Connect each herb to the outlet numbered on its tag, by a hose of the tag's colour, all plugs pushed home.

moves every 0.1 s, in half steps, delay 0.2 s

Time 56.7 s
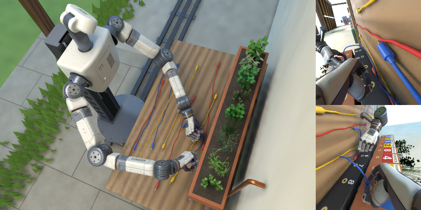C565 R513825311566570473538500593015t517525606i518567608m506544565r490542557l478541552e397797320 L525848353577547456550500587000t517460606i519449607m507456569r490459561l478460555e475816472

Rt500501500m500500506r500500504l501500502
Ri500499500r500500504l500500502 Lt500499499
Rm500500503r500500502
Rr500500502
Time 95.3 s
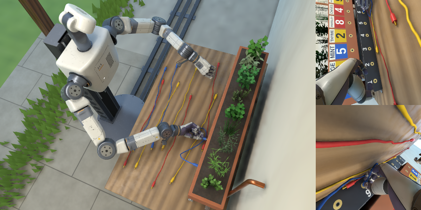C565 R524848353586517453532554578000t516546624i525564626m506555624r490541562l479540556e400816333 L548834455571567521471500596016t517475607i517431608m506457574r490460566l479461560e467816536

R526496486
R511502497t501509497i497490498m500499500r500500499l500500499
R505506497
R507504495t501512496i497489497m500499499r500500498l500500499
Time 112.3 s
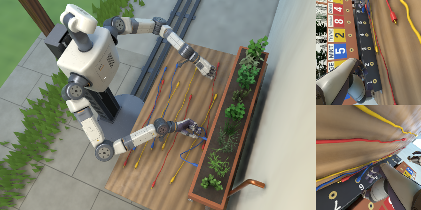C565 R520840356586516452533555577036t515517626i523580628m506556616r490541566l479539560e396815330 L549835454571567521471500596016t517475607i517431608m506457574r490460566l479461560e467816536

Rt500488497m501497484
Rm500499494
Rm500500496
hold
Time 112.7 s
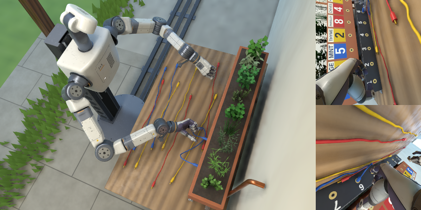C565 R520840356586516452533555577069t515490623i516603625m506543578r490541566l479539560e396815330 L549835454571567521471500596016t517475607i517431608m506457574r490460566l479461560e467816536

R500498500t500505502i499494501m500501498 Lt499506500i499495500
R500490497503506500500t500512502i499488501 L500500497500498500500t498514506i498484509
R497478495507512501500t500512501 L500502492500494500500t499518514i498475517
R494462492511522502500t500511500i500495498 L499504486500492500500t500522516i499481515
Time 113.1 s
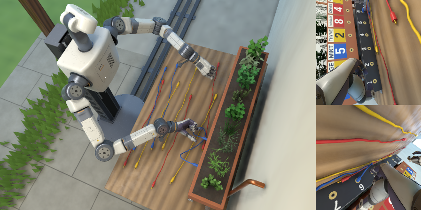C565 R520840356586516452533554577066t515490624i515598626m506543574r490541566l479539560e396815331 L549835454571567521471500596020t517478607i517428608m506457574r490460566l479461560e467816536

R494446489514530502500i500494490 L499504483500490500500t500515511
R492440488517534502500t500503497i500490484 L499504483500490500500t500509504i500497501
R492438485519534503500t500507493i501489484 L499504480500488500500t499503501i500498500
R492436485519534503500t501511484i502490490 L499506480500488500500t499501500
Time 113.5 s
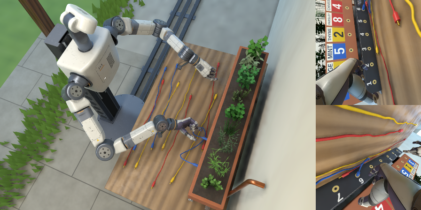C565 R518832354577522439545548575046t515503624i515585621m506544574r490541566l479539560e399816333 L549836452570567526465500594056t516502624i515405626m506457574r490460566l479461560e468819531

R492440485518534500500t501510485i502490497 L497506479500488500500
R489452479518534498500t501510489i501495500 L499504480500490500500
R484466470518534498500t500510495i500495500 L499504480500490500500
R478482459518534498500t500505499i500499499 L499504480500488500500
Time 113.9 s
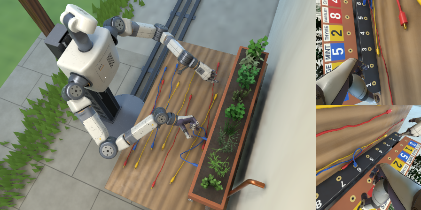C565 R516821350562531428560540569029t516514611i517573608m506544574r490541566l479539560e403816335 L548837448567567531459500591058t515503625i515403625m506457574r490460566l479461560e468821525

R472498451517534496500t500503499i501493498m500500499r500500499l500500499 L497504479501488499500
R470506446517534496500t500499500i500499500m500500501r499500500l500499500 L499504480501488499500
R470508446518534495500t501503500m500500501 L499504480500488500500
R470508444517534493500t501506499i501496499m500500499r500500499l500500499 L499504480500488500500
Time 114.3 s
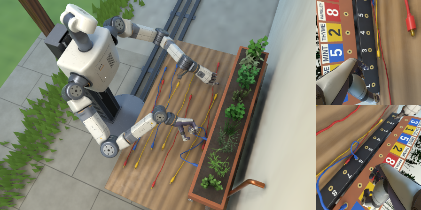C565 R511817342544540419577530557019t516522607i517568607m506544574r490541566l479539559e403817336 L548838444565567536451500587058t515503625i515403625m506457574r490460566l479461560e469824519

R470508444515534492500t501503500i500501500m500500499r500500501l501500500 L498506482500490500500
R470506446514534491500m501500500 L496506480500490500500
R470506446512534492500i499503501m500500501r500500501l500500501 L499504480500488500500
R470508446512534492500 L499504480500488500500
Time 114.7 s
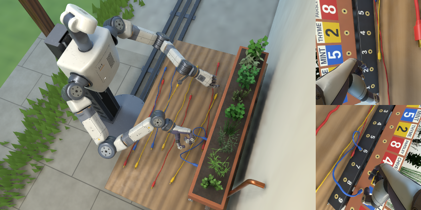C565 R503819329523550416591519537014t518527606i518566607m506544573r490540565l479539559e399820336 L548839440561567542444500583058t515503625i515403625m506457574r490460566l479461560e469826510

R471508445512536492500 L499504480500490500500
R470508446511536491500 L499504480500490500500
R470510449508536491500t499500500 L499504480500488500500
R473522452508536491500 L499506480500488500500
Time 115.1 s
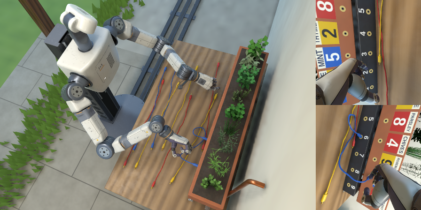C565 R496820317506556418598511514015t518526606i517568608m506543574r490540566l478539560e397821336 L547840436558567547437500578058t515503625i515403625m506457574r490460566l479461560e470827503

R476532457508536491500 L499504480500488500500
R478542462507538493500 L499504480500488500500
R481544464504538493500 L499504480500490500500
R480546463504538493500 L499504480501490499500
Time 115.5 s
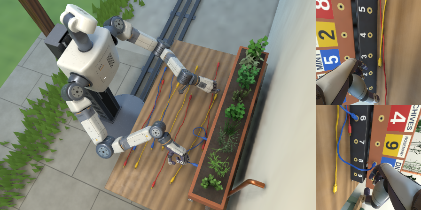C565 R490825309490561421600505491015t517526606i517568608m506543574r490540566l478539560e396823337 L547840433554567551431500573058t515503625i515403625m506457574r490460566l479461560e470827497

R481546464504536496500 L499504480501488499500
R481546464504536496500 L499504480500488500500
R481544464504536496500 L498504482500490500500
R484536473503530497500 L498504485500492500500
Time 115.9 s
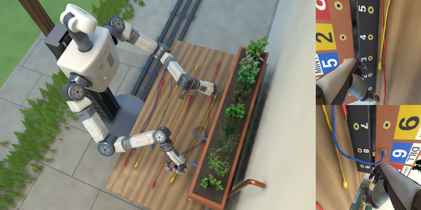C565 R485834301473565429594501465015t517526606i517568608m506543574r490540566l478539560e398826341 L547841429550567555426500567058t515503625i515403625m506457574r490460566l479461560e470827490

R489524482501520499500 L500502492500494500500
R495512493500510500500 L500500494
hold
hold
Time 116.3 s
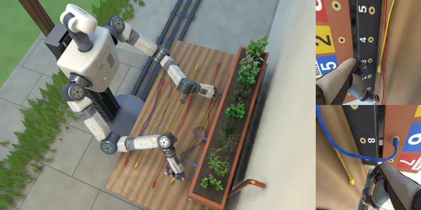C565 R481842296459567438584500445015t517526606i517568608m506543574r490540566l478539560e400827344 L546842426546567559421500562058t515503625i515403625m506457574r490460566l479461560e470826485

hold
L495508514503500505500
L489518528509500511500
L485528540514500518500
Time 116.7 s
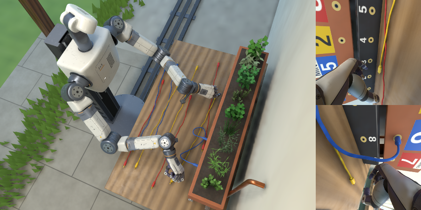C565 R481842296459567438583500445015t517526606i517568608m506543574r490540566l478539560e401827344 L546843426545567559421498562058t515503625i515403625m506457574r490460566l479461560e470826485

L484532542515500519500
L489536530511500515500
L492534515
L493522505
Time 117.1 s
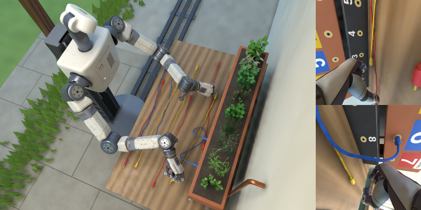C565 R481842296459567438583500445015t517526606i517568608m506543574r490540566l478539560e401827344 L542849434537566565423484561058t515503625i515403625m506457574r490460566l479461560e469828489

L487512502
L475504504
L462502506
L458498508
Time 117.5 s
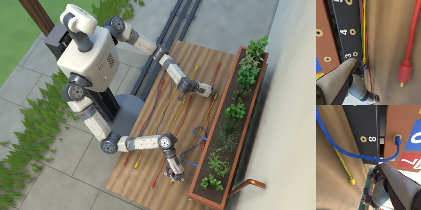C565 R481842296459567438583500445015t517526606i517568608m506543574r490540566l478539560e401827344 L539852435537566565423483561058t515503625i515403625m506457574r490460566l479461560e467830491

L463494505
L486478495
L509468484
L529474464
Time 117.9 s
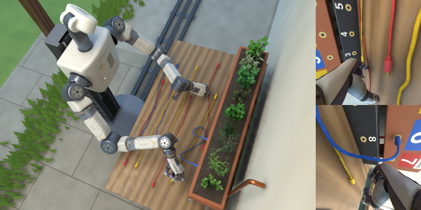C565 R481842296459567438583500445015t517526606i517568608m506543574r490540566l478539560e401827344 L533851436537566565423483561058t515503625i515403625m506457574r490460566l479461560e465832493

L540488447
L543498440
L540506447
L528518466
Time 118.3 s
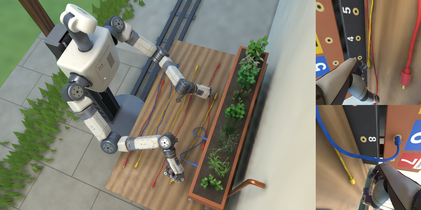C565 R481842296459567438583500445015t517526606i517568608m506543574r490540566l478539560e401827344 L539847428537566566423483561058t515503625i515403625m506457574r490460566l479461560e468828485

L515526484
L504524496
L496516502
L481508510
